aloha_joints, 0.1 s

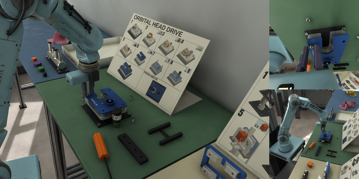R joints -34 18 7 112 -19 57 104, 393 281 74, 1 0 -100, 97 25 1, 15. Torso joints 423. Base. Camera 221 -458 542, 37 77 -52, 92 -40 5
[-0.601, 0.322, 0.125, 1.960, -0.328, 1.003, 1.808, 0.22, 0.423, 0.000, 0.000, 0.000]

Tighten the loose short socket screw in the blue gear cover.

[-0.534, 0.329, 0.220, 1.951, -0.377, 1.020, 1.382, 0.22, 0.423, 0.000, 0.000, 0.000]
